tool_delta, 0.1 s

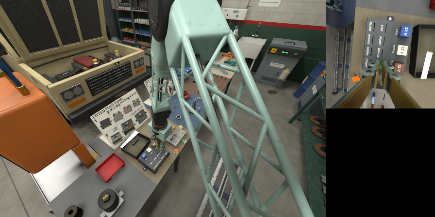R -19 800 488, 0 100 0, -81 0 59, 7. Camera 871, 0 67 75, 100 0 0

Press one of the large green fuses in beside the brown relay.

R500500498499499500515
